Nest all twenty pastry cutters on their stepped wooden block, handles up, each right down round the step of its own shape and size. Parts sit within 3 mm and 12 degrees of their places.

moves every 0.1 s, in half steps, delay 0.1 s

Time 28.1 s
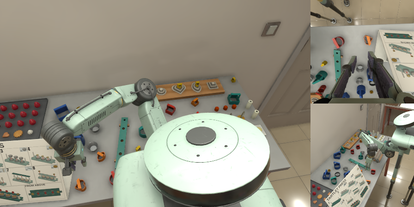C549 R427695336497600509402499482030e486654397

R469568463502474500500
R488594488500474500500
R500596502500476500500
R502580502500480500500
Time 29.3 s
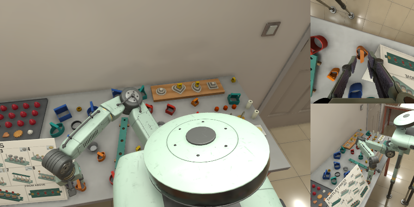C549 R423721331495599510410500457029e477667399

R500532500500502500500
R500528500
R500520500
R500512500500500500488
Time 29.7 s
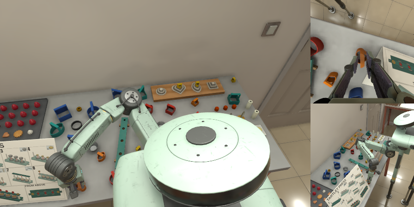C549 R423727331496599510409500458022e477669399

R500506500500498500500
R500502500500496500500
R500500500500496500500
hold
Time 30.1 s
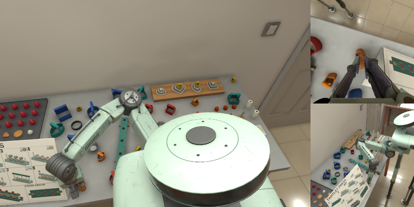C549 R423727331495599510410500456012e477669399

R500500500500500500497
hold
R500498500
R500484500
